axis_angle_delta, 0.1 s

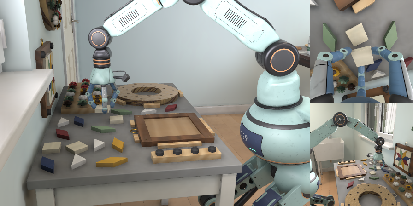R 550 -166 59, 0 0 -100, 88 48 0, 55, tips 0 -36 147, 31 17 147, -31 18 147. Base. Camera 667 945 443, -26 -91 -32, -96 27 1

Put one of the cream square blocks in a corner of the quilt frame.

position: -3.9 1.8 1.4; rotation: 0.06 0.15 0.99 2.1; gripper: 4.0; thumb: 0.0 0.5 -0.1; index: -0.5 -0.4 -0.2; middle: 0.5 -0.4 -0.2
base: 0.0 0.0 0.0
